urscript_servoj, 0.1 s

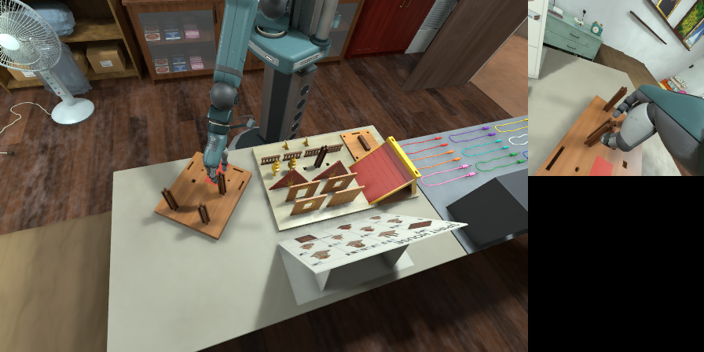R joints -34 48 91 2 11, 598 391 950, -2 13 -99, 90 43 4, 23, tips 15 20 124, 15 73 126, 7 43 68. Torso joints 708. Base. Camera 799 765 1588, -40 -37 -84, -76 64 8
servoj([-0.5954, 0.8341, 1.5845, 0.0313, 0.1935])
rq_move(195)
set_thumb([0.015, 0.020, 0.124])
set_index([0.015, 0.073, 0.126])
set_middle([0.007, 0.043, 0.068])
set_torso([0.708])
set_base([0.000, 0.000, 0.0000])

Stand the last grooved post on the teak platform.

set_thumb([0.015, 0.021, 0.124])
set_middle([0.007, 0.044, 0.073])
set_base([0.000, 0.000, 0.0004])
